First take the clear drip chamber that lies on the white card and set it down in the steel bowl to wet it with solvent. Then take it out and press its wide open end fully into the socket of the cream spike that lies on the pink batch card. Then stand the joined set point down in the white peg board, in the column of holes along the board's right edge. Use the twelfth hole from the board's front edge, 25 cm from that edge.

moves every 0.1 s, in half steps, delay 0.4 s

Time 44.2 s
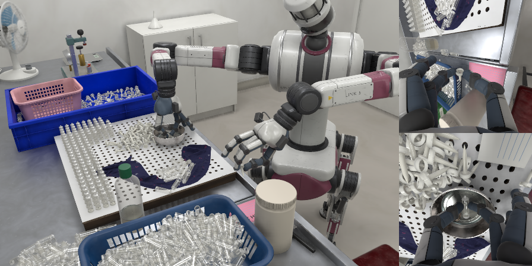C529 R467657539497600498578504563006t500487644i523587640m500512646r477589640e461609619 L526641459437577486572564526012t500504641i523438647m500474648r477460647e640591485

R500476500
R500476500
R500474500r500497501
R500480500r500496502
Rr500495502
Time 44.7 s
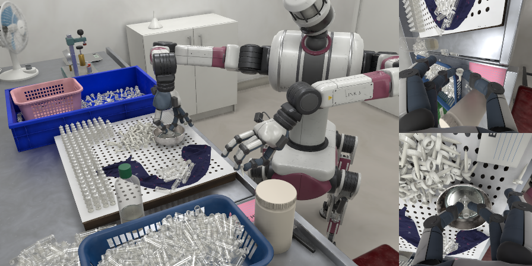C529 R466651539497600498578504563006t500487645i523579645m500511646r477585642e461608618 L525641459437577486572564526012t500504641i523438647m500474648r477460647e640591485

Rr500495502
hold
hold
R502474498 L498500502498502504500
R502452496500502496500 L495498507497506510500
